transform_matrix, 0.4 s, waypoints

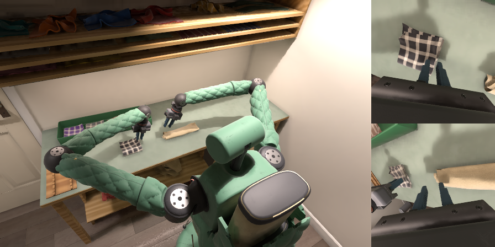R 669 42 101, 1 47 -88, -1 -88 -47, 29. L 673 242 61, 1 24 -97, 3 -97 -24, 17. Base. Camera -263 420 1045, 64 -36 -68, -45 -89 4
right matrix: 1.000 -0.011 0.006 0.669 -0.012 -0.884 0.467 0.042 0.000 -0.467 -0.884 0.101; gripper: 0.029
left matrix: 0.999 0.035 0.008 0.673 0.032 -0.969 0.243 0.242 0.016 -0.243 -0.970 0.061; gripper: 0.017
base: 0.000 0.000 0.000

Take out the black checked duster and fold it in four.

right matrix: 1.000 -0.011 0.006 0.669 -0.012 -0.884 0.467 0.043 0.000 -0.467 -0.884 0.101
left matrix: 0.957 0.290 -0.016 0.675 0.288 -0.941 0.178 0.253 0.036 -0.175 -0.984 0.069
